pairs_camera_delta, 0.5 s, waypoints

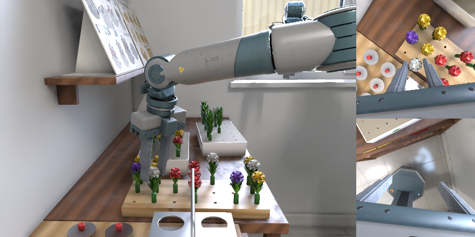R 478 -190 1225, 1 97 23, 50 -21 84, 128. L -62 136 713, -13 92 37, 73 -16 66, 41. Base. Camera 401, -1 -97 -23

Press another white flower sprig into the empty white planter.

R: position x=+1 y=+0 z=+0 rotation rx=-0.2 ry=+0.1 rz=-0.2 | L: position x=+0 y=+0 z=+0 rotation rx=+0.0 ry=+0.0 rz=+0.1 grip=-20 | base forward=-1 left=+1 turn_left=+0.0
